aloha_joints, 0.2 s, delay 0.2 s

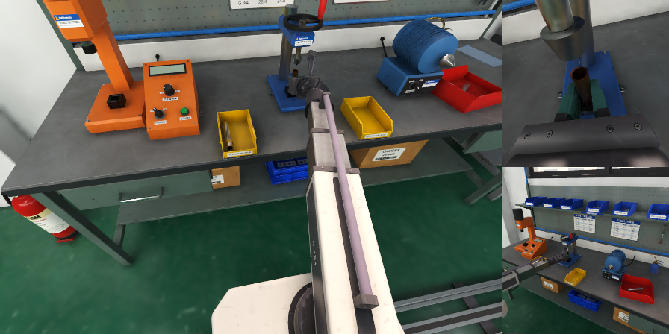R joints 16 109 109 42 -26 135, 818 -162 84, 95 3 -32, 4 -100 0, 21. Torso joints 472. Base. Camera 31 156 549, 64 -11 -76, -18 -98 0
[0.275, 0.109, 0.109, 0.736, -0.447, 2.354, 0.22, 0.472, 0.000, 0.000, 0.000]

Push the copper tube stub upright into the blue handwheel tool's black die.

[0.275, 0.109, 0.109, 0.734, -0.447, 2.355, 0.42, 0.472, 0.000, 0.000, 0.000]
